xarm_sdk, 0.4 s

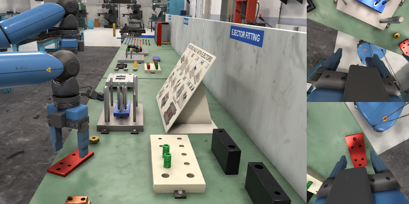R 416 17 45, 0 0 -100, -81 58 0, 74. L 417 336 182, 0 0 -100, 0 -100 0, 94. Base. Camera 471 -688 398, 22 93 -31, 97 -23 2
right.set_servo_cartesian([416.3, 17.1, 44.5, -180.0, -0.1, -125.7])
right.set_gripper_position(667)
left.set_servo_cartesian([417.2, 335.6, 181.8, -180.0, 0.0, 0.0])
left.set_gripper_position(850)
base.move(0.0, 0.0, 0.0)

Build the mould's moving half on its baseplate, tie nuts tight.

right.set_servo_cartesian([416.6, 17.2, 38.8, -180.0, 0.0, -126.2])
left.set_servo_cartesian([417.2, 335.4, 181.9, -180.0, 0.0, 0.0])
base.move(0.1, 0.1, 0.0)
